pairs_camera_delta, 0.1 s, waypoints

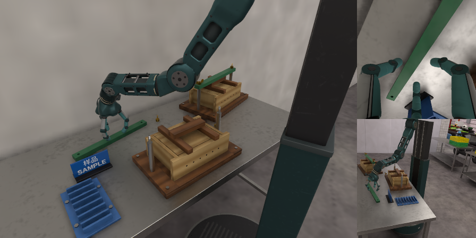R -278 53 950, 2 86 51, 74 33 -58, 70, tips 0 -44 152, 37 22 152, -37 22 152. Base. Camera 573, -2 -86 -51

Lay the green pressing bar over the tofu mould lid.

position x=+0 y=+15 z=+9 rotation rx=+0.0 ry=+0.8 rz=+0.2 grip=-1 thumb thumb_x=+0 thumb_y=-1 thumb_z=+0 index index_x=+1 index_y=+1 index_z=+0 middle middle_x=+0 middle_y=+0 middle_z=+0 | base forward=+0 left=+0 turn_left=+0.0
